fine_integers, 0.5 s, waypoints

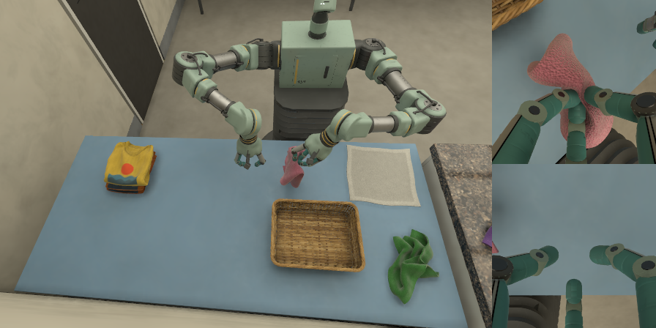R 464 -240 958, 1 0 -100, -50 -87 0, 37, tips 0 -26 146, 23 13 146, -23 13 146. L 475 -55 990, 1 -47 -88, -1 -88 47, 4, tips 0 20 144, 4 2 147, -5 1 147. Base. Camera 974 -159 1835, -49 -10 -87, -8 99 -7
46412,-24009,95804,30350,-8085,94,3727,0,-2649,14646,2319,1330,14611,-2310,1334,14650,47462,-5539,99014,26491,-45,124,363,0,1980,14402,410,166,14686,-517,76,14651,0,0,0

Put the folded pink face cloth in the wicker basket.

46948,-24004,95459,30324,-8081,-30,3761,0,-2659,14645,2354,1340,14621,-2332,1333,14638,48035,-5543,98674,26483,-1,17,3966,0,-596,12905,-3453,1970,10627,3244,1869,10798,54,-3,3
